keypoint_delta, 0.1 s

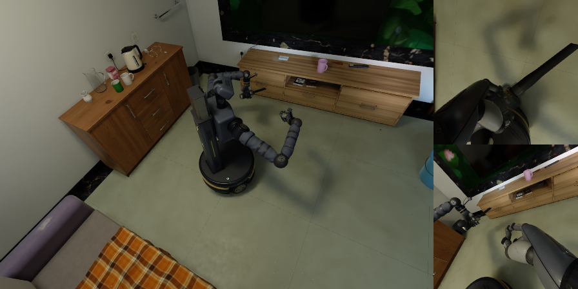R 301 1263 1243, -75 49 45, 58 17 79, 0, tips 32 78 95, 29 110 121, 5 40 64, -10 37 59, -22 37 55. L 126 1394 1687, 24 64 -73, 31 -77 -56, 14, tips 16 -28 123, 22 -62 124, 5 -53 124, -13 -58 121, -27 -71 108. Base. Camera 1961, -11 77 63, 99 15 0

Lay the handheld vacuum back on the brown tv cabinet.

R500500500t501500500i500499500m500500500r500500500l500500500 L500499500495511508504489492t500479494i499510497m500504499r501505499l500502500 B560500489
